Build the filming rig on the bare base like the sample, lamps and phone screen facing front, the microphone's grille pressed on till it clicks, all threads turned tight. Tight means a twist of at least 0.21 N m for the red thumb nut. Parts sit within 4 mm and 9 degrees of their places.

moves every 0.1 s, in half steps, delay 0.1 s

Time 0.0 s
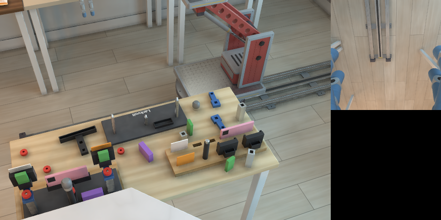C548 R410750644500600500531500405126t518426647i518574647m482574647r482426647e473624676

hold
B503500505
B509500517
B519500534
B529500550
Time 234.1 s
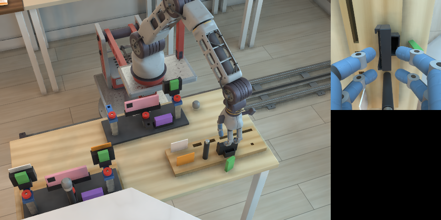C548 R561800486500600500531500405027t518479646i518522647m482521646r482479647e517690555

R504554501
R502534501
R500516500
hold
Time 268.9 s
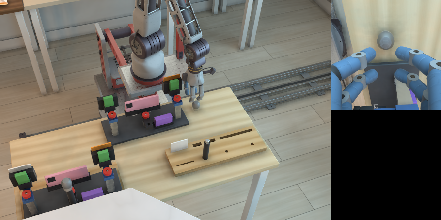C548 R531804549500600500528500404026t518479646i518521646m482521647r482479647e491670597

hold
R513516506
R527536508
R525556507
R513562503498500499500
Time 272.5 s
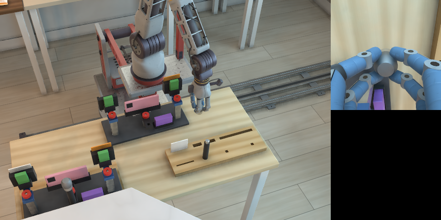C548 R537799525501600500528500404010t519487646i518513646m482511645r482489645e498673583

R507440383
R508440381500500500500
R508444381
R507452385
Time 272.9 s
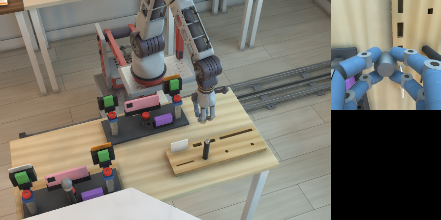C548 R538787500501600501528500404010t519487646i518513646m482511645r482489645e500677572

R505462394
R506480415
R505498440
R502516468
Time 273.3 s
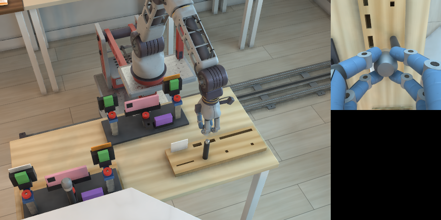C548 R539780481501600501528500404010t519487646i518513646m482511645r482489645e503683560

R500524487
R500518500
hold
hold
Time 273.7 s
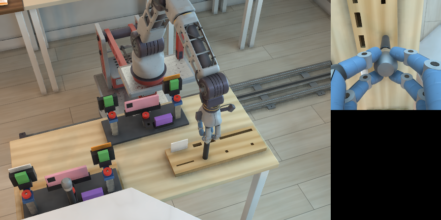C548 R539784478501600500528500404010t519487646i518513646m482511645r482489645e504684558

R500500500t499511494i501483492m501485493r501516493
hold
R500502500
R500504500501500498500
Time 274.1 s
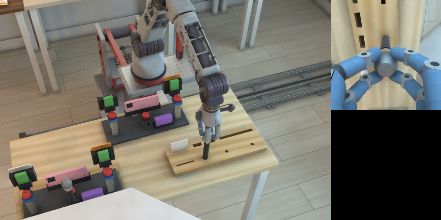C548 R539784478501600500528500404010t519487645i518513645m482511645r482489645e504684558

R502506501
R500508500
R500510500
R500512500
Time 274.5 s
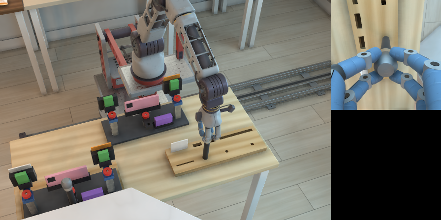C548 R539785478502600501528500404010t519487645i518513645m482511645r482489645e504684558

R500512500
R500512500t499511495i501483492m501485493r501516493
R500508500i501483492m501485493r501516493
R500504500i501483492m501485493r501516493
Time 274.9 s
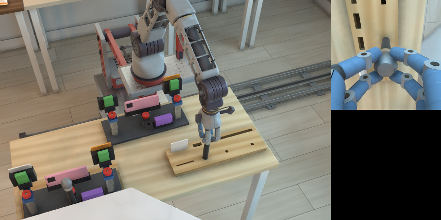C548 R539788478502600501528500404010t519487645i518513645m482511645r482489645e504685557

Ri501483492m501485493r501516493
Ri501483492m501485493r501516493
Ri501483492m501485493r501516493
R500500500i501483492m501485493r501516493
R500506500i501483492m501485493r501516493
R500512500i501483492m501485493r501516493
R500516500i501483493m501485494r501516494
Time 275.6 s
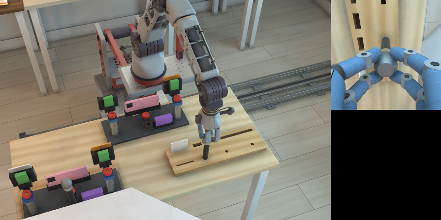C548 R539788478502600501528500404010t519487645i518513645m482511645r482489645e504685557

R500520500i501483493m501486494r501516493
R500522500i501484493m501486494r501515494
Rt500510496m500484492r500517492
hold
hold
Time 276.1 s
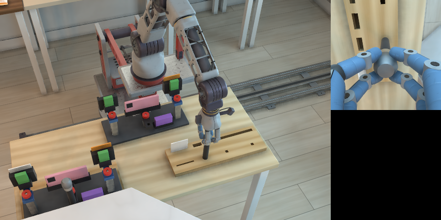C548 R539788478502600500528500404009t519487645i518512645m482510644r482489645e504685557

R499524502t499513495i500480491m500480491r500521490
R499528502t499514494i500479490m500479490r500522489
R500532503
R500532503r500522489
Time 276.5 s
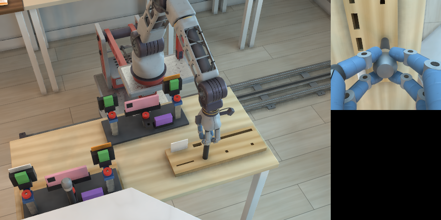C548 R539789478502600500528499404008t520488644i518512644m482508644r482490644e504685556

R500526500m500486493r500517492
R500516500t498512495i500482492m500487494r500516493
R500510500i500483492m500486493r500516492
Rr500516492
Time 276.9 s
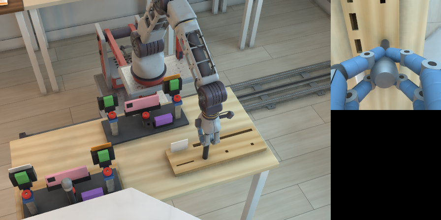C548 R539793478502600500528500404000t520492643i518507642m482502642r482496642e505686555

hold
hold
R500512503t498516492i500477488m500480488r500522487
R500516503t498517491i500475486m500478487r500523486
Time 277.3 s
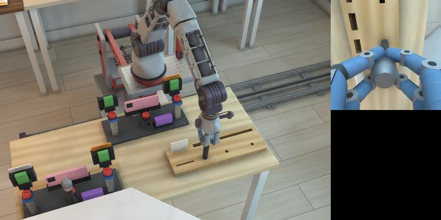C548 R539793478502600500528500404000t520492644i518507642m482502642r482497642e505686555

R500522503t498518491i500474486m500477486r500524485
R499528502
R500532503
R500536503
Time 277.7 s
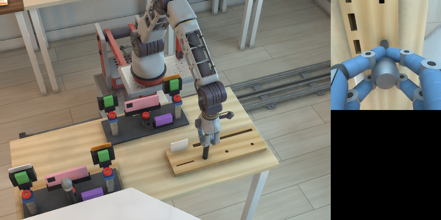C548 R539794478502600500528499404000t520495643i518505642m482503642r482496642e505686554

R500530503i500475486m500475485r500526485
hold
hold
Rt499517491i500475485m500473483r500526484
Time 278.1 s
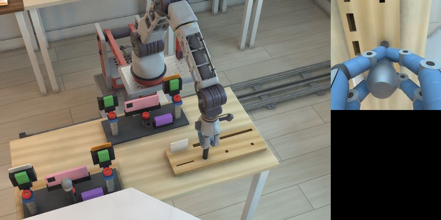C548 R540798478502600501528500404000t519494644i518504643m482505644r482497643e506688553

hold
Rt499497503i500504504m500502503r500497503
Rt499499503i500502504m500500503r500499503
Rt499501502i500501503m500498501r500501502
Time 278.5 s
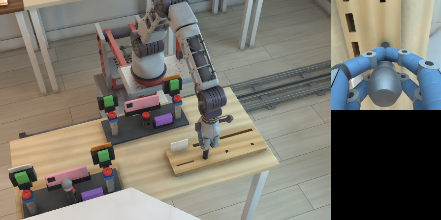C548 R540799478502600501528500404000t519494645i518505644m482506645r482495645e506687553

R500492500t500503500i500499500m500498499r500501500
R500488500t500510496i500487494m500485493r500514494
Rt500515491i500478488m500476487r500523487
Rt500511494i500484492m500482491r500517491
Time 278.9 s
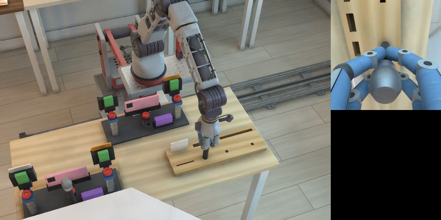C548 R540797478502600501528500404000t519494647i518506646m482506647r482495647e506687554

R500500500t500510495i500485493m500483492r500516492
R500486500t500509496i500487494m500485493r500514493
R500464500t500508497m500486494r500513494
R500434500i500488495
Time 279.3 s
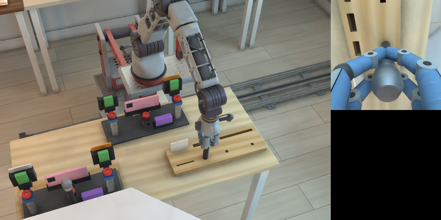C548 R540795478502600501528500404000t519494646i518505646m482506647r482495646e505686555

R499412502t500508496i500489495m500487494r500512494
R492404507499500502500
R483410512498500503500t500507496i500489495
R468424521498500503500t500507497r500511495
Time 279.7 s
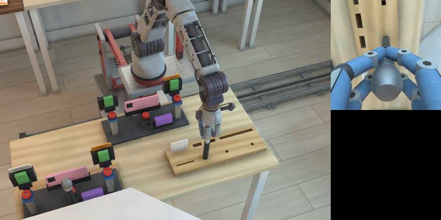C548 R539778479501600500528500404000t519494646i518505646m482506647r482495647e502681562

R452436531496500505500m500488495
R435450543495500506500
R421460554493500505500i500490496
R409474563492500507500
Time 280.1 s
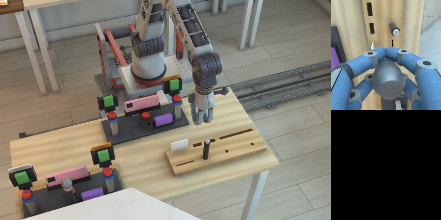C548 R528766486498600497528497404000t519494647i518505646m482506647r482495647e495675575

R397482568491500508500
R392492575493500509500
R388496577493502509500
R392504575494500508500
